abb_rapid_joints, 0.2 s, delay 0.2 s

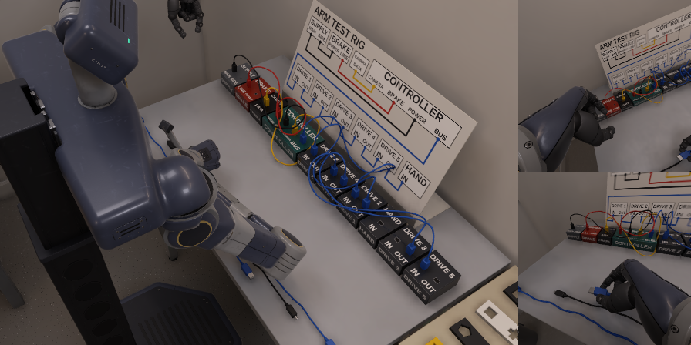R joints 6 39 -100 116 -6 -81 117, 270 169 63, -4 63 -77, 100 5 -1, 1, tips 15 35 125, 16 60 126, 6 44 66, -10 41 58, -21 40 53. L joints 92 80 -46 106 100 -94 21, 379 362 312, 0 -34 -94, -100 -1 0, 15, tips 16 -26 124, 15 -68 125, 6 -43 74, -10 -40 66, -21 -39 60. Torso joints 537. Base. Camera -115 -774 1117, 35 57 -74, 85 -53 0
T_ROB_R: MoveAbsJ [5.6,39.0,-99.9,116.3,-6.4,-80.7,117.3], vmax, fine, tool0;
T_ROB_R: g_MoveTo 1.3;
T_ROB_R: Set_thumb [15.1,35.4,124.8];
T_ROB_R: Set_index [15.8,59.7,126.0];
T_ROB_R: Set_middle [6.3,43.7,65.8];
T_ROB_R: Set_ring [-9.7,40.8,57.9];
T_ROB_R: Set_little [-21.2,39.6,52.6];
T_ROB_L: MoveAbsJ [91.9,80.0,-46.2,105.6,100.4,-94.0,21.3], vmax, fine, tool0;
T_ROB_L: g_MoveTo 14.6;
T_ROB_L: Set_thumb [15.6,-26.2,124.1];
T_ROB_L: Set_index [15.1,-68.4,125.1];
T_ROB_L: Set_middle [6.5,-43.1,73.8];
T_ROB_L: Set_ring [-9.7,-40.2,65.7];
T_ROB_L: Set_little [-20.9,-39.3,59.6];
Set_torso [537.1];
Set_base [0.0,0.0,0.0];

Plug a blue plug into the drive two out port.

T_ROB_R: MoveAbsJ [-7.7,54.0,-78.0,121.0,18.8,-99.7,100.6], vmax, fine, tool0;
T_ROB_R: g_MoveTo 0.0;
T_ROB_R: Set_thumb [18.5,67.4,110.3];
T_ROB_R: Set_index [21.5,29.1,111.1];
T_ROB_R: Set_middle [6.4,44.8,62.3];
T_ROB_R: Set_ring [-10.7,42.0,56.1];
T_ROB_R: Set_little [-21.3,41.0,50.9];
T_ROB_L: MoveAbsJ [91.9,80.0,-46.1,105.6,100.4,-94.0,21.3], vmax, fine, tool0;
T_ROB_L: g_MoveTo 14.4;
T_ROB_L: Set_thumb [15.4,-25.8,124.1];
T_ROB_L: Set_index [14.6,-68.5,125.0];
T_ROB_L: Set_middle [6.5,-43.3,74.0];
T_ROB_L: Set_little [-20.7,-39.3,59.8];
Set_base [0.1,0.0,0.0];
